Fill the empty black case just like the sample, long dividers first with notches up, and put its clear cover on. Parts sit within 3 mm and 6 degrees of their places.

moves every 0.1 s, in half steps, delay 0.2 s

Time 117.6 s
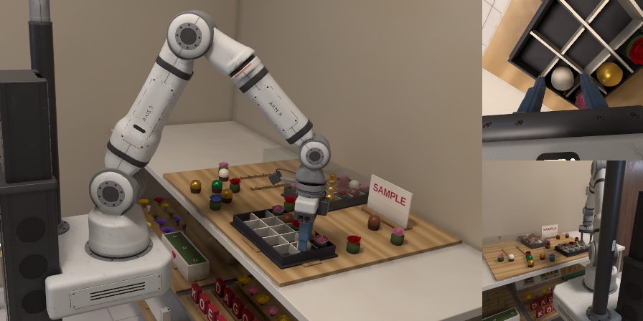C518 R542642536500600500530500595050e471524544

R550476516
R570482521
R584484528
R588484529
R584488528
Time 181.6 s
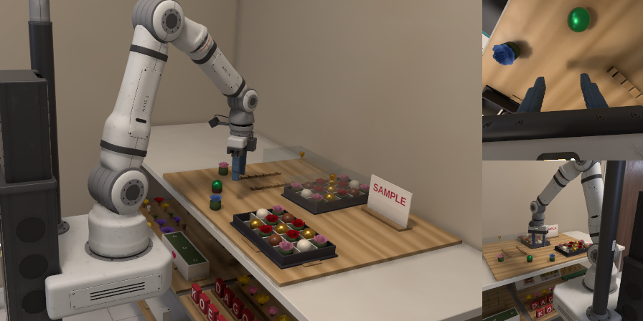C518 R502633620500600499530501595050e450520569

R476494607
R477494609
R476496607
R477498603
R479502594
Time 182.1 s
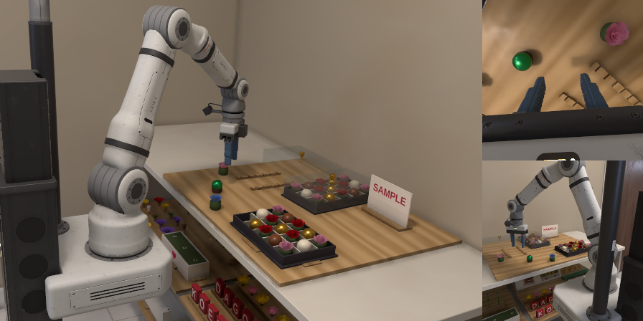C518 R495631653500600499530501595050e453525585

R487516569
R492526541
R496518517
hold
hold
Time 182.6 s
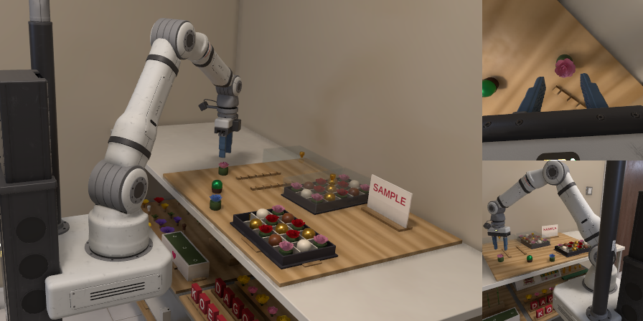C518 R491633673500600499530501595050e455533600

hold
hold
R499512498
R499526498
R500534500
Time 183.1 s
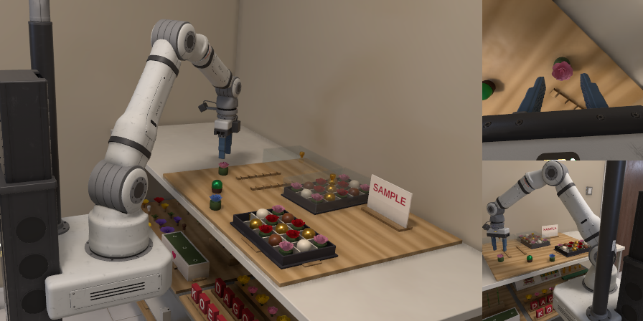C518 R491635675500600500530500595050e455534600

R498532501
R498528499
R499522498
R500512500
hold
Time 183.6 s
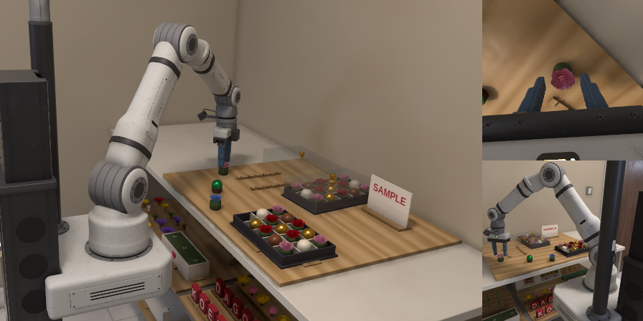C518 R491642675500600500530500595050e456536603

R500500500
hold
R500500500500500500481
hold
hold
hold
